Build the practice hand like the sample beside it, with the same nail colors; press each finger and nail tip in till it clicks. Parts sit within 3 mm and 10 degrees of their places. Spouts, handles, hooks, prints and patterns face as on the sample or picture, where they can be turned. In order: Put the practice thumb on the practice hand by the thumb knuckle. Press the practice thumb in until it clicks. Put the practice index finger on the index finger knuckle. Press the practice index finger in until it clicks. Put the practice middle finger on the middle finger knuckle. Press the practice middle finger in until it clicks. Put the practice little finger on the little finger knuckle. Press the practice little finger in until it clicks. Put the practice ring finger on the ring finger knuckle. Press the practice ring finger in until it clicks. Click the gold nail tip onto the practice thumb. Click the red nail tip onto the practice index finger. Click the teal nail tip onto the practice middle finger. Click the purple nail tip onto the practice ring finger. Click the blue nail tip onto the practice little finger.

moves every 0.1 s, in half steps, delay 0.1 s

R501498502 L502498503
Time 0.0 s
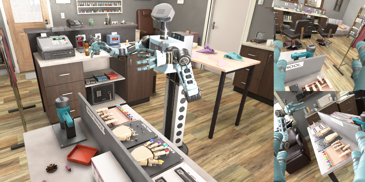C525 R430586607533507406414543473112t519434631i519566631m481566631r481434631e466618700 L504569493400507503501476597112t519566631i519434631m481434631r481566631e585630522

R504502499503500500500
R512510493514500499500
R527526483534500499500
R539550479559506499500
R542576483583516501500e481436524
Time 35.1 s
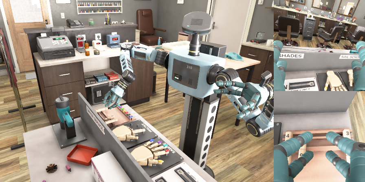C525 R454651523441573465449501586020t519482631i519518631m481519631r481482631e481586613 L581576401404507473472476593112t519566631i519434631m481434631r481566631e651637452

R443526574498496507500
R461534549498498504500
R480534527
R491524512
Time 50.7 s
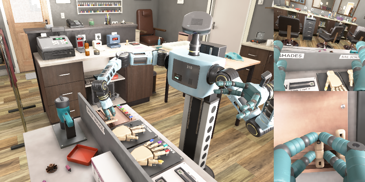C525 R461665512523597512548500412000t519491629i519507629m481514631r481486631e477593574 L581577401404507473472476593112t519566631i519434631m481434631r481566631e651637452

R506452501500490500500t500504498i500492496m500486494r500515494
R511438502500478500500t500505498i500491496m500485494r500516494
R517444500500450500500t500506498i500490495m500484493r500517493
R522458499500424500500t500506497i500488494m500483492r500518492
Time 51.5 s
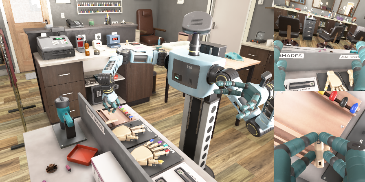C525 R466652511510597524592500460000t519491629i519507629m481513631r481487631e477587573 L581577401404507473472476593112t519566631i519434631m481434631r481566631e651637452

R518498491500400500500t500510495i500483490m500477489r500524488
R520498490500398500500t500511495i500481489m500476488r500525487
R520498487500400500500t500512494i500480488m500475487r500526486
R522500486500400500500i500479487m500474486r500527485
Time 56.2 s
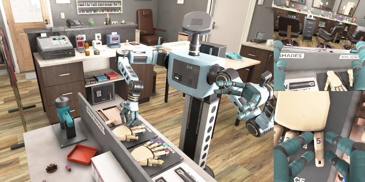C525 R488665494479595477427500568017t519483630i519516630m481517631r481483631e476589576 L581577401404507473472476593112t519566631i519434631m481434631r481566631e651637452

R500478503
R500470503
R500466503
R500476503
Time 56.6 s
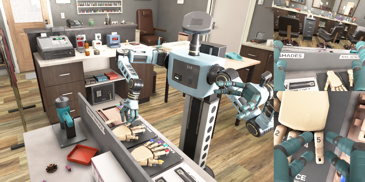C525 R488661494479595477427500568019t519483631i519518631m481517631r481482631e476588576 L581577401404507473472476593112t519566631i519434631m481434631r481566631e651637452

hold
R501496502
hold
hold
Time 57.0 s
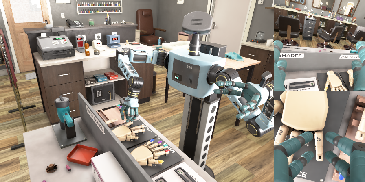C525 R488659494479595477427500568019t519483631i519518631m481517631r481482631e476586577 L581577401404507473472476593112t519566631i519434631m481434631r481566631e651637452

R494496495493500508500t500505500i500495500m500496500r500505500
R485492486488498514500
R480492480482496519500t500505500i500495500m500496500
R479496478478496521500t500505500i500495500m500496500r500505500
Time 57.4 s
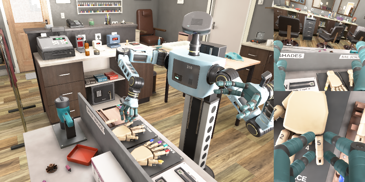C525 R487658492475593473426500568011t519487631i519514631m481514631r481486631e477586577 L581577401404507473472476593112t519566631i519434631m481434631r481566631e651637452

R484504485482498516500t500505500i500495500m500496500r500505500
R491512492487498510500t500505500i500495500m500496500r500505500
R496516495494498505500t500505500i500495500m500496500r500505500
R497518500t500504500i500495500m500496500r500505500
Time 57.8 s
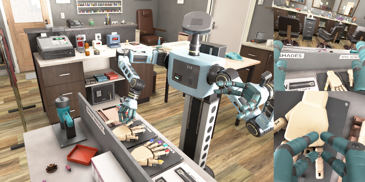C525 R484659489467587464425500567000t519492631i519509631m481510631r481491631e476588577 L581577401404507473472476593112t519566631i519434631m481434631r481566631e651637452

R498518501498500501500m500496500r500504500e501504492
R500520503m500496500r500503500
R499526506t500504499i500494498m500496499r500503499
R498530507t500505498i500493497m500495498r500504499
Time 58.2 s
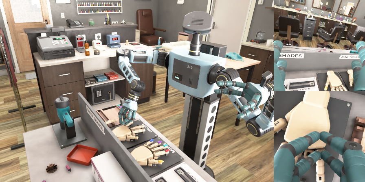C525 R484661488466586462425500566000t519494632i519507632m481509632r481495630e476588577 L582576401404507473472476593112t519566631i519434631m481434631r481566631e651637453

R498530507m500494497r500503499
R498528507
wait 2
R496506511t500503498i500494497
R492486513t500499499i500499498m500497499r500498502
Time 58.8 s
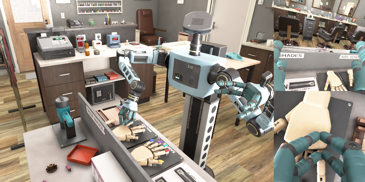C525 R484661488466586462425500566000t519495632i519507632m481510631r481496628e476589576 L582577401404507473472476593112t519566631i519434631m481434631r481566631e651637453

R482464519500504503500t500492499i500507499m500504499r500492502
R472446523495508506500t500487500i500512500m500509500r500488502
R462448533490516513500i500511500m500509500r500489501
R454462539483522518500
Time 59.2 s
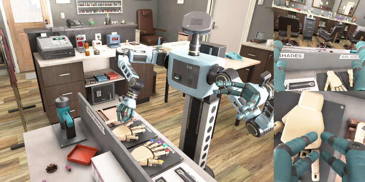C525 R481656490465586462427500568008t519488631i519512631m481512631r481489631e476587580 L581577401404507473472476593112t519566631i519434631m481434631r481566631e651637452

R445480543481526521500t500499500i500503500r500496500
R440498547481528521500e499508543
R443516544483528520500
R451526539486524518500
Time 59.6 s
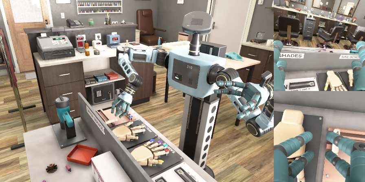C525 R471652497450577460437500578021t519482631i519518631m481518631r481482631e476587589 L581577401404507473472476593112t519566631i519434631m481434631r481566631e651637452

R467532527492516513500
R482534516
R493522508
R498512504
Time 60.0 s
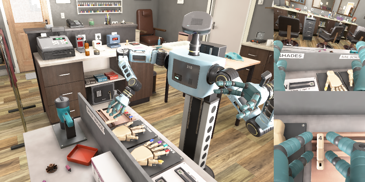C525 R464657502439570462447500585020t519482631i519518631m481518631r481482631e476590591 L581576401404507473472476593112t519566631i519434631m481434631r481566631e651637452

hold
hold
hold
R501510502
R501522502
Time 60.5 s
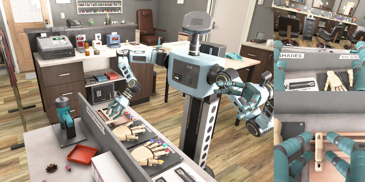C525 R464658503439570462447499585020t519482631i519518631m481518631r481482631e476591591 L581577401404507473472476593112t519566631i519434631m481434631r481566631e651637452

R501528502497500500500
R501526502
R501516502
R501508502500500500500
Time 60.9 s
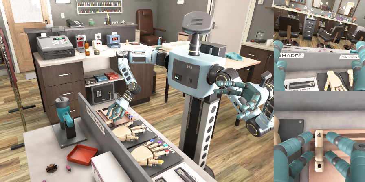C525 R464662502439569462447500585020t519482631i519518631m481518631r481482631e476593590 L581577401404507473472476593112t519566631i519434631m481434631r481566631e651637452

hold
hold
hold
Rt500505500i500495500m500495500r500506500
hold
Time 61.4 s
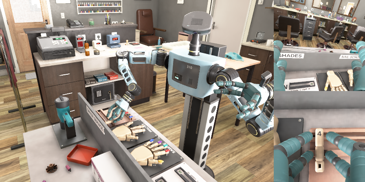C525 R464664502439569462447500585020t519482631i519518631m481518631r481482631e476594590 L581577401404507473472476593112t519566631i519434631m481434631r481566631e651637452

Rt500505500i500495500
Rt500505500i500495500m500501500r500501500
Rt500505500i500495500m500501500
Rt500505500i500495500
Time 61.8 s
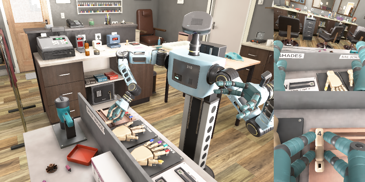C525 R464663502439569462447500585009t519488631i519513631m481515631r481485632e476594590 L581577401404507473472476593112t519566631i519434631m481434631r481566631e651637452

Rt500505500i500495500m500499500
Rt500505500i500495500
Rt500502499i500497499m500496499r500505498
Rt500507496i500488494m500486495r500515494
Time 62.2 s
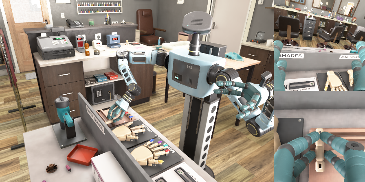C525 R464663502439569462447500585000t519494631i519508631m481516631r481485632e476594590 L581577401404507473472476593112t519566631i519434631m481434631r481566631e651637452

R500492503t500502498i500496497m500494498r500507498
R500480503i500497498
R504462502
R510446500
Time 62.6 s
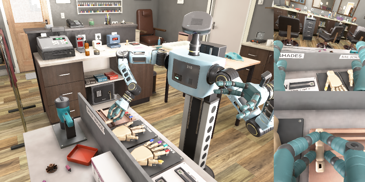C525 R464662502439569462447500585000t519494630i519507630m481515631r481487631e476593590 L581577401404507473472476593112t519566631i519434631m481434631r481566631e651637452

R522440496500498500500e502468499
R538444491
R564460482500494500500
R587478476500492500500
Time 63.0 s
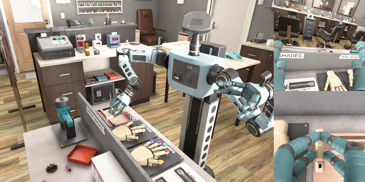C525 R467653502439569461446500584000t519494630i519507630m481515631r481487631e476589591 L581577401404507473472476593112t519566631i519434631m481434631r481566631e651638452

R603492471500492500500
R612498469500490500500
R606508471500492500500
R588522477500494500500
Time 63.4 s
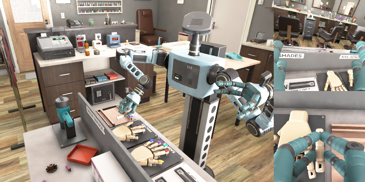C525 R484650496441569458442500581000t519494630i519507630m481515631r481487631e476588579 L581577401404507473472476593112t519566631i519434631m481434631r481566631e651637452

R564534485500496500500
R537540493e509518458
R517534500
hold
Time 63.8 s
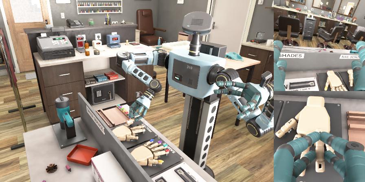C525 R497655492442569457440499580000t519494630i519507630m481515631r481487631e478592568 L581577401404507473472476593112t519566631i519434631m481434631r481566631e651637452

hold
R501500502
hold
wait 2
R501508504497498502500
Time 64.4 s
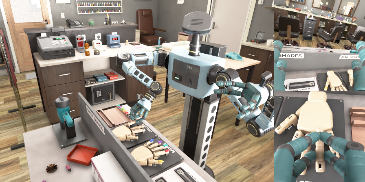C525 R498658492442569456439500580000t519494630i519507630m481515631r481487631e478593566 L581577401404507473472476593112t519566631i519434631m481434631r481566631e651638452

R504516505496496505500
R504518505496498505500
R502516503498498504500
R502512503
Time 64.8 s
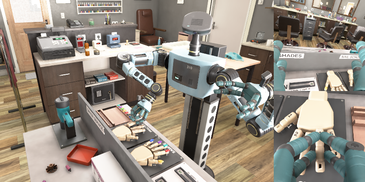C525 R498660492442567455438499579000t519494630i519507630m481515631r481487631e479594566 L581577401404507473472476593112t519566631i519434631m481434631r481566631e651638452

R502512503
hold
hold
R500500503
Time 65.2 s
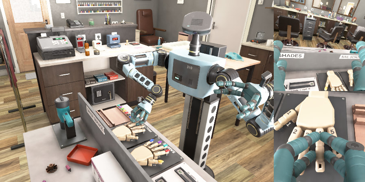C525 R499662492441567454438499578000t519494630i519507630m481515631r481487631e479595565 L581577401404507473472476593112t519566631i519434631m481434631r481566631e651638452

hold
hold
Rt500501499i500498499m500496498r500505498
Rt500496500i500503500m500498499r500501499
Rt500490501i500508501m500501500r500497500
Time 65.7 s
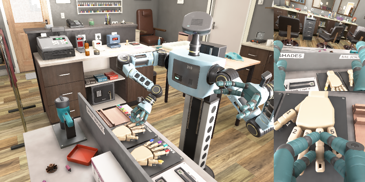C525 R499662493441567454438499578000t519494630i519507630m481515631r481487631e479595565 L581577401404507473472476593112t519566631i519434631m481434631r481566631e651638452

Rt500489501i500510501m500502500r500496500
Rr500496500
Rm500502500
Rm500501500r500497500
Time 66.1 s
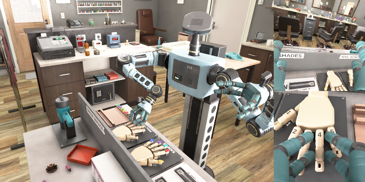C525 R498662493441567454438499578018t519483631i519517631m481517631r481484631e479595565 L581577401404507473472476593112t519566631i519434631m481434631r481566631e651638452

Rr500497500
Rr500497500
hold
R501494502r500496501
R501488502
R500478503
R500472503
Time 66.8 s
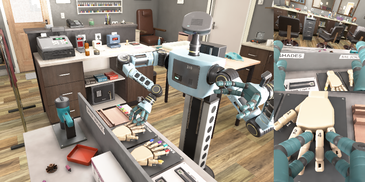C525 R499661493441567454438499578019t519482631i519518631m481518631r481482631e479595565 L581577401404507473472476593112t519566631i519434631m481434631r481566631e651638452

R500474503r500501500
hold
hold
hold
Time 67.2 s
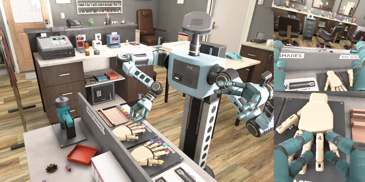C525 R499657493441567454438499578019t519482631i519518631m481518631r481481631e478593566 L581577401404507473472476593112t519566631i519434631m481434631r481566631e651638452

Rr500501500
hold
R496498498t500505500i500494500m500495500r500505500
R486496491497502500500r500505500
R475496483t500505500i500494500m500495500r500505500
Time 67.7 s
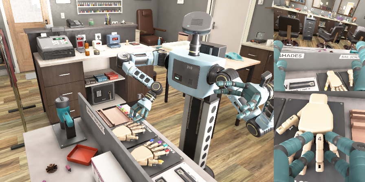C525 R498657492441567454438499578015t519485631i519515632m481516631r481484631e478593566 L581577401404507473472476593112t519566631i519434631m481434631r481566631e651638452

R471496481t500505500i500494500m500495500r500505500
R470496480500502500500t500505500i500494500m500495500r500505500
R472498479t500505500i500494500m500495500r500505500
R474502482t500506500i500495500m500495500r500505500
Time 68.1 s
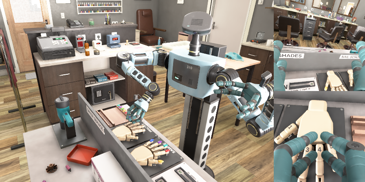C525 R493656488441566455439500579002t519491631i519508632m481510631r481490631e478592567 L581577401404507473472476593112t519566631i519434631m481434631r481566631e651638452

R482510489m500495500r500505500
R489516496t500505498i500492496m500493497r500507497
R497518500t500505498i500492497
R501518502m500494498r500506498
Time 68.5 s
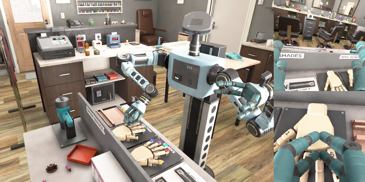C525 R490659486441567455439500579000t519494632i519506632m481506631r481494631e478593567 L581577401404507473472476593112t519566631i519434631m481434631r481566631e651638452

R500518503i500493497
R500520503
R500526503r500505498
R500530503t500504498m500495498
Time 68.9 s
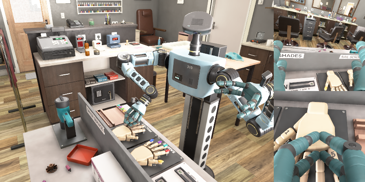C525 R490660486440565454439500579000t519494632i519506632m481506631r481494631e478594566 L582576401404507473472476593112t519566631i519434631m481434631r481566631e651637452

Rr500504498
Ri500494497m500495498
Rt500503498
hold
Rm500495499
R498520504
R498506504r500503499
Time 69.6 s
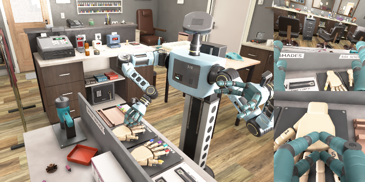C525 R490660486440565454439500579000t519494631i519506631m481507630r481494630e479595566 L582577401404507473472476593112t519566631i519434631m481434631r481566631e651638452

R498486504i500495498m500496499
R501462504t500503499e499472506
R501446504i500495497
R504448505
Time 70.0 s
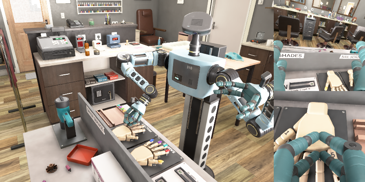C525 R489658486441567455439500579000t519494631i519506631m481507631r481494631e478593567 L581577401404507473472476593112t519566631i519434631m481434631r481566631e651638452

R502466503t500503498i500496497
R500482503t500502498
hold
Rt500502499
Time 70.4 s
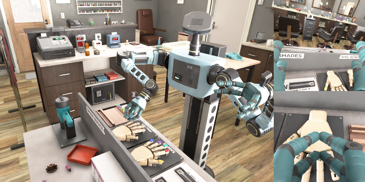C525 R490651486441566455439500579000t519494630i519506631m481507631r481494631e478589568 L581576401404507473472476593112t519566631i519434631m481434631r481566631e651637452

hold
hold
Rt500499501i500499500m500499500r500500499
Rt500484505i500515505m500515505r500485505
Rt500467507i500540507m500536506r500465506
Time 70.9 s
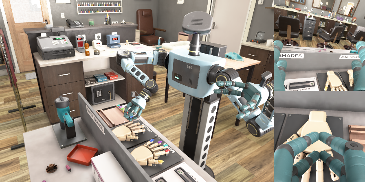C525 R490651486441566455439500579000t519492631i519507631m481507631r481493631e478589568 L581577401404507473472476593112t519566631i519434631m481434631r481566631e651637452

Rt500449501i500547503m500554501r500455503
Ri500542498m500541498r500461499
Rt500474495i500532494m500531494r500467495
Rt500487496i500519495r500480495
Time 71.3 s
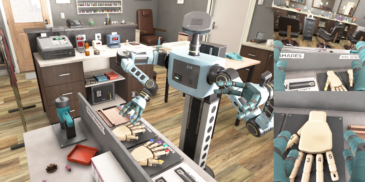C525 R490651486441566455439500579095t519442634i519553635m481555635r481449635e478589568 L581577401404507473472476593112t519566631i519434631m481434631r481566631e651637452

hold
Ri500503498
R499500508t500511499i500489499m500489499r500510499
R497502522500502497500
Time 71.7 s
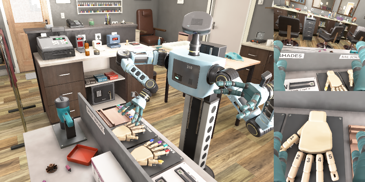C525 R490651486441566455439500579112t519433632i519566632m481566631r481434631e478589568 L581577401404507473472476593112t519566631i519434631m481434631r481566631e651637452

R494504542504502495500t500510499i500490499m500490499r500511499
R491504559509502488500t500510499i500490499m500490499r500510499
R491504569514502482500t500512499i500489500m500489500r500511500
R493504568518504477500t500512494i500488496m500488495r500512494
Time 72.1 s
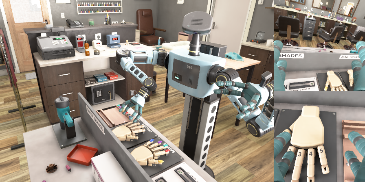C525 R489652493443571457440500580087t519449631i519552631m481552631r481448631e477589574 L581577401404507473472476593112t519566631i519434631m481434631r481566631e651637452

R493504565518504474500t500514487i500488490m500488489r500513489
R494504562518504474500t500516483i500485484m500483482r500517482
R492504563518504474500t500513486i500485484m500485485r500514485
R492502563518506474500t500509490i500488487m500489488r500511488
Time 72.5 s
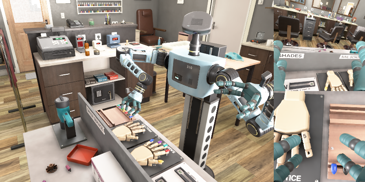C525 R488653505454583467442500581051t518469616i519535620m481534619r481466619e476587586 L581577401404507473472476593112t519566631i519434631m481434631r481566631e651637452

R493502565518504474500t500508495i500491491m500491493r500509493
R494502562520504473500t500509498i500492495m500492496r500508496
R494502562520504473500t500510499i500491498m500491498r500510498
R492502560518504474500t500505500i500490499r500506499
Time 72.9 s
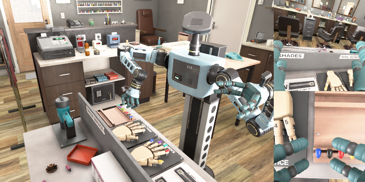C525 R487653516468592478444501583028t519480610i519523610m481523610r481477610e477587597 L581577401404507473472476593112t519566631i519434631m481434631r481566631e651637452

R492504560518504474500t500504500i500495500m500494500r500505500
R492506560518504474500t500501499i500499499m500499499r500501499e512498543
R494512559518504474500t500504498i500496497m500495497r500505497
R495518556518504474500t500501500i500499500m500499500r500501500
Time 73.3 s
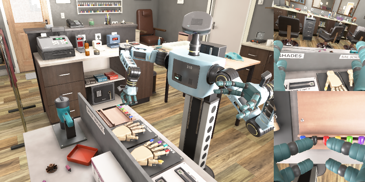C525 R486654527483598488446501584016t519485609i519517609m481517609r481483609e479587606 L581577401404507473472476593112t519566631i519434631m481434631r481566631e651637452

R494528549517504475500t500503499i500495498m500495498r500504498
R494536542513504480500t500505497i500492496m500492496r500508496
R495544534509504486500t500499501i500500501m500500501r500500501
R498548524506502491500
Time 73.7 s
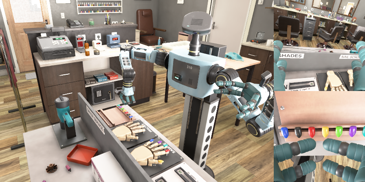C525 R485660536497600498448500585006t519489607i519511606m481511606r481489606e481589611 L581577401404507473472476593112t519566631i519434631m481434631r481566631e651637452

R499544516
R500536507
R501524504
hold
